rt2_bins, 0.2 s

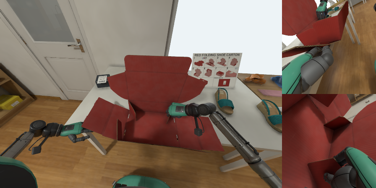R 478 -132 843, 37 -1 -93, 15 99 5, 0, tips 15 44 123, 19 58 126, 5 52 126, -13 48 122, -28 48 108. L 299 352 794, 0 -30 -95, -49 83 -26, 41, tips 55 -91 68, 26 -142 99, 5 -154 101, -18 -145 98, -38 -123 85. Base. Head 7 39. Camera 115 11 1356, 72 10 -69, 12 -99 -1

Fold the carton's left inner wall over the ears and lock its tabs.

0 128 128 129 128 129 128 255 128 128 128 128 128 128 128 128 128 128 128 128 128 128 128 146 125 146 133 118 101 141 129 128 129 128 127 126 128 128 128 128 128 128 128 128 128 128 128 128 128 128
